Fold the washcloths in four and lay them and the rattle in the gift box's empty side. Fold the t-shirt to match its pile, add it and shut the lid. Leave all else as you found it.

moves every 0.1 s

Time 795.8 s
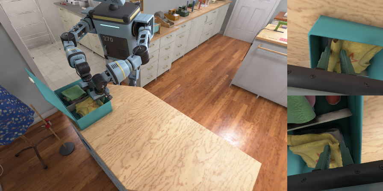C544 R409679436512597478573506568024e362610512 L424678421479597514427494432024e497610458

R503484503 L503484503e506488499
R502484503500500500500 L502484502e506488499
R502483501499500501500 L501484502500500501500e506490499
R501485500 L501485501
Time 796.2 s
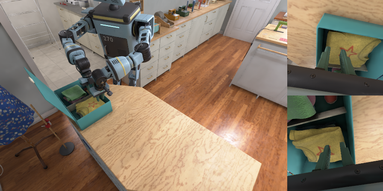C544 R410672437512597478573507568024e360606512 L425672422479597514427494432024e500605458

R499484498499500501500 L499484497499500501500
R495486495499500502500 L495486495498500501500
R492487493499500502500 L492487494498500502500
R492487492498500501500 L492486493
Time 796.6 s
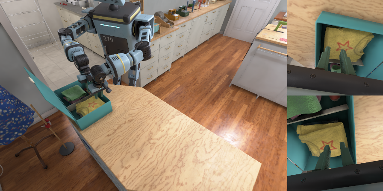C544 R408665436510597476573509568024e360603512 L423665420477597511427491432024e500602458

R492486492498500502500 L493486492499500502500
R493486493498500502500 L493486492498500502500
R494487493499500502500 L493487493498500502500
R493487493499500502500e502490499 L493487493498500502500
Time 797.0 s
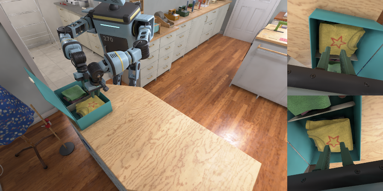C544 R405659432507596474573513567024e360600512 L420659417474596509427487433024e497600458

R493486492498500501500e501489500 L493486492
R493486493498500501500 L493486492498500501500
R493487493498500502500 L493487494498500502500
R495492495 L495492496
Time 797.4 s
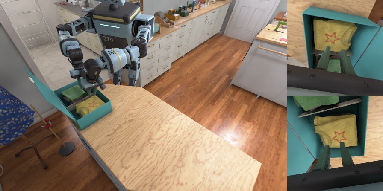C544 R401653429505596471572517567024e361596512 L417653414472596507427483433024e494598458

R498495497 L497495497
hold
hold
hold
hold
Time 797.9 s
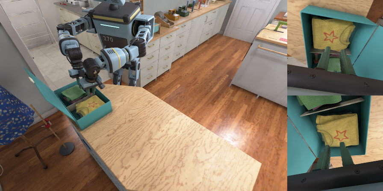C544 R401652429504596471572517567024e361595512 L416651413472596507428483433024e492598458

R498499507500501501500 L499500500500496500536
R495497514500502501500 L498500501500492500500
R492495522501504501500 L498499502501488499500
R490494528501505501500 L497499503502485498500e500493500
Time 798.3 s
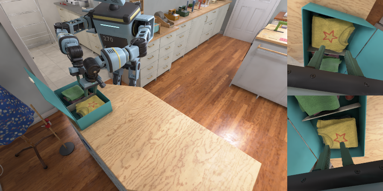C544 R399651434502596471574518564024e355593514 L415651414471596504435484425055e493597458

R490493531501504501500 L496499503502484498500
R490493531502504501500 L496499504502484498500
R490493531502505501500e479487513 L496499504502484499500
R490494531502505501500e480487514 L496499503502484499500
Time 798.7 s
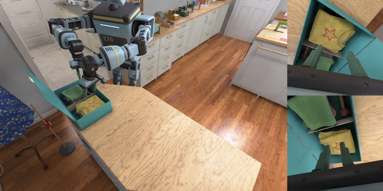C544 R395648448499596473579518559024e345588520 L414651415473596501456488411060e493595458

R490494531502505501500e481489514 L497499503502483498500
R490493531502505501500 L496499504502483498500
R490494530502504501500 L495500503502484499500
R490494530502504501500 L494501503502484499500
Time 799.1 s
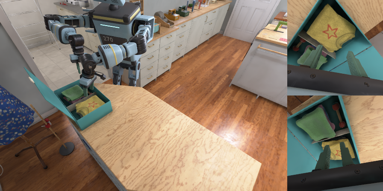C544 R391645462495597475582518554024e336583527 L412651417476597497480492402060e492593458

R489496531502505501500 L491503504501484499500
R488497531502505502500 L488504504501484500500
R488498531503504502500 L486505504501483500500e487497503
R488498531503504502500 L486506504501483500500e486496503
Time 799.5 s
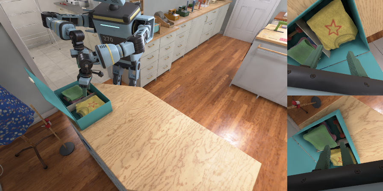C544 R386644476491597478585519548024e330581533 L407653419478597493505494400060e487593459

R488497531503505502500 L486504505501484500500
R488498532503505502500 L487506505502483500500
R489497531502504502500e487493517 L487505504502483500500
R488498531502504502500e489492517 L487505504501484500500
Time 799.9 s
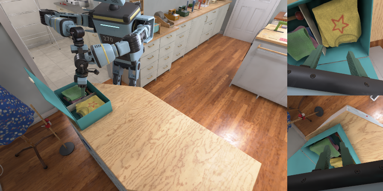C544 R381642490487598482588520543024e324578541 L401655421480598490531497405060e481592461

R488498531502505501500 L486505504501484500500
R488498530502506500500 L486507504501484500500
R487499530501507500500 L487517503501485500500
R486500530500507499500 L488525501501486500500
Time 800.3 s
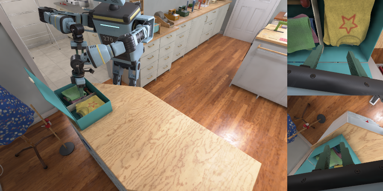C544 R376642504485598485592519535024e318577550 L395659423483598488553498415060e474595463

R486500529499508499500 L489529501501487500500
R487500528499508499500 L489527500500488501500
R490500523500506499500 L491522500500490501500
R493500516500504499500 L494516500500493500500e488508506
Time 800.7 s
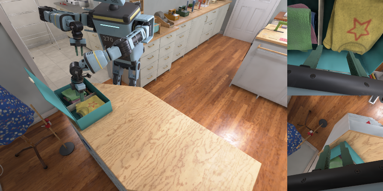C544 R370642516485598485595518525024e312579561 L390671423485598486567500426060e466602466

R496500508 L497508500500497500500e493502503
L499503500
hold
hold
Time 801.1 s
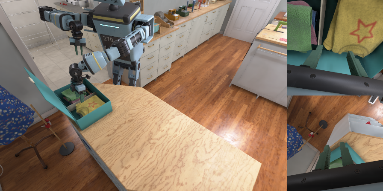C544 R369642518485598485596518523024e311579564 L390673423485598485570500428060e465603467

L500502500
L499505500501500499500
L498509500
L497511499502500499500
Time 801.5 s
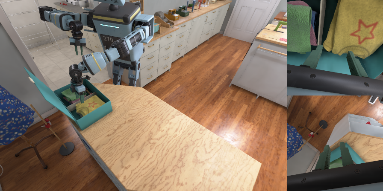C544 R370642518485598485596518523024e311579563 L389675423486598486570500428060e463605468

L498512499502500498500
L498512500502500498500
L498512500
L499513500500500499500
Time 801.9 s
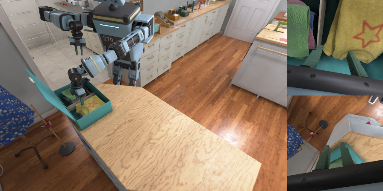C544 R369642518485598486596518523024e311579563 L388681423488599489569501428060e457610472

L500512499
L499512499
L499510499
L499507500
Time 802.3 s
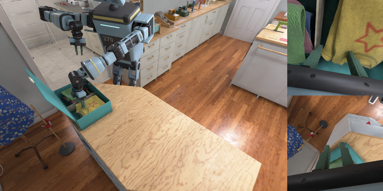C544 R369642518485598486596518523024e311579563 L388686423489599489569500428060e453615475

hold
L500501500
hold
hold
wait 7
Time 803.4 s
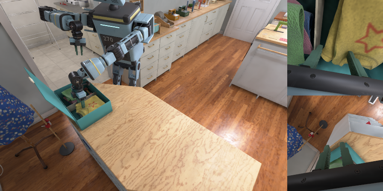C544 R369642518485598486596518523024e311579563 L388686422489599489570500428060e453615475

L500502499496500497500
L500503498491500494500
L499501499493500495500
hold
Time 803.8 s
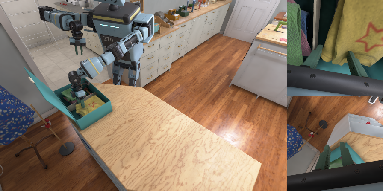C544 R369642518485598485596518523024e311579563 L388687422495598480569489429060e452615476

L500500499
hold
hold
L500500500500500500497
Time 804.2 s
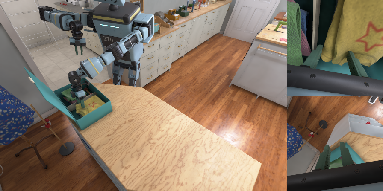C544 R369642518485598485596518523024e311579563 L388687422495598480569489429059e451615477

L500500500500500500509
L500500500500500500497
hold
hold
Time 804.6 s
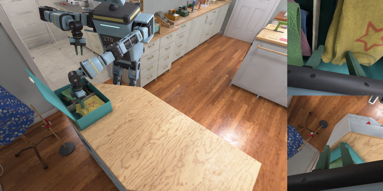C544 R369642518485598485596518523024e311579563 L388687422495598480569489429054e451615477

L500500500500500500497
hold
L500500500500500500497
hold
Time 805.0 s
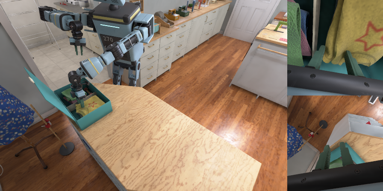C544 R369642518485598485596518523024e311579563 L388687422495598480569489429048e451615477

L500500500500500500497
hold
L500500500500500500497
hold
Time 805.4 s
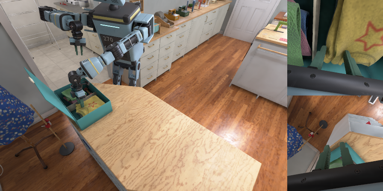C544 R369642518485598485596518523024e311579563 L388687422495598480569489429042e451615477

L500500500500500500497
hold
L500500500500500500497
hold
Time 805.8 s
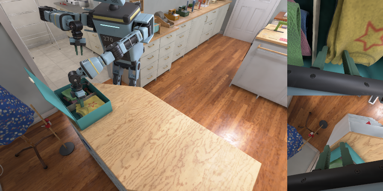C544 R369642518485598485596518523024e311579563 L388687422495598480569489429036e451615477

L500501500500500500497
hold
L500500500500500500497
hold
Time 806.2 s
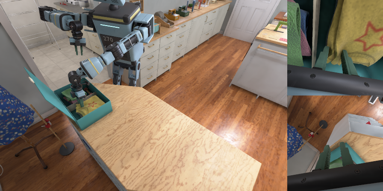C544 R369642518485598486596518523024e311579563 L388687422495598480569489429030e451615477

L500500500500500500497
hold
hold
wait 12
L500496501
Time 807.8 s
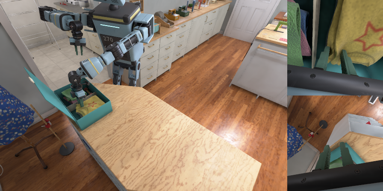C544 R369642518485598485596518523024e311579563 L388687422495598480569489429027e451615477

L500491501
L501485501
L501482502
L501481503501500501500e509482492
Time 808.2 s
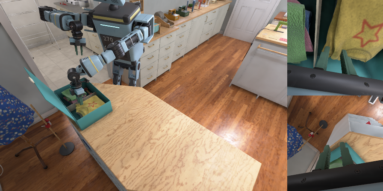C544 R369642518485598485596518523024e311579563 L388681422495598480569489429027e455610473

L501481504e510481492
L503481504500500502500
L504484507500500503500
L505481507499500504500
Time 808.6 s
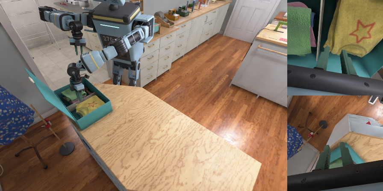C544 R369642518485598486596518523024e311579563 L389673424492598480570491429027e462602468

L505482508500500504500
L505483508500500503500
L505483508500501503500
L505483508500501504500
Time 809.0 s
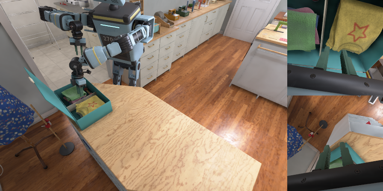C544 R369642518485598485596518523024e311579563 L392665428487597480569494428027e470595464

L505483508499500504500
L504483508498500504500
L504483509498500504500e515483498
L504483509498500504500
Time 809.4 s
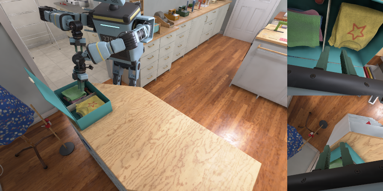C544 R369642518485598486596518523024e311579564 L394658432481595477570497428027e478588462

L504484509498500504500
L504485510498500504500
L503483509497500504500
L504483509497500504500
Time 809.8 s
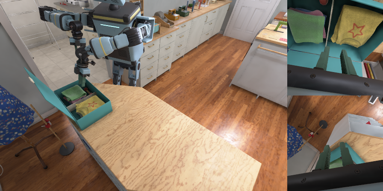C544 R369642518485598486596518523024e311579564 L396651435475593474570499428027e485582461

L504483509498500504500
L503487507498500503500
L502491505499500502500
L501495503499500501500
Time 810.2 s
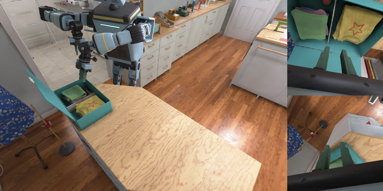C544 R370642518485598485596518523024e311579564 L397645439470591471570500428027e490578461

Le500495501
hold
hold
L501504497501500499540
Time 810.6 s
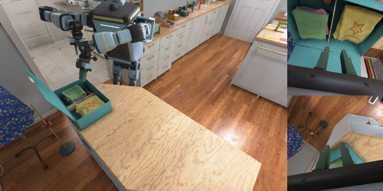C544 R369642518485598486596518523024e311579563 L397644439470591470570500429027e490577462

L502509493502500499540
L503514489502500498540
L504516486502500498540
L504517486503500497527
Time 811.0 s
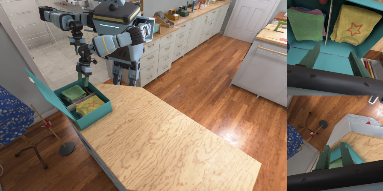C544 R369642518485598485596518523024e311579563 L398650435472592473570500428077e489581461

L504517486503500497500
L504517486502500497500
L504517485502500497500
L504518485503500498500
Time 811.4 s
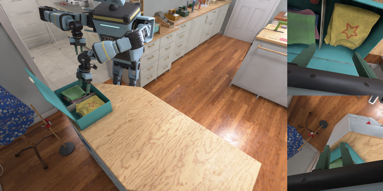C544 R369642518485598485596518523024e311579563 L400656429476594476570500428090e486587460

L504518486503500498500e493512500
L504517486502500497500e491510501
L504517486502500497500
L504518485503500497500
